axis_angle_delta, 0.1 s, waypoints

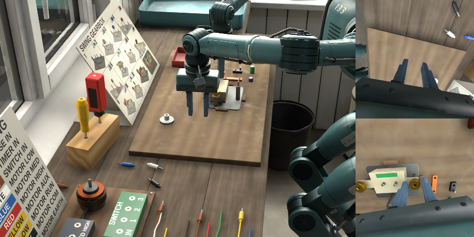R 469 -56 81, 0 0 -100, 16 -99 0, 31. L 491 305 143, -1 0 -100, 100 0 -1, 32. Base. Camera 288 1635 973, 16 -83 -54, -98 -18 -2

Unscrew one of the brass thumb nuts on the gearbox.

right position: 0.0 0.0 0.0; rotation: 0.01 0.01 -1.00 53.1; gripper: 3.2
left position: 0.0 -0.1 0.0; rotation: -0.94 -0.35 -0.04 0.6
base: 0.0 -0.1 0.0
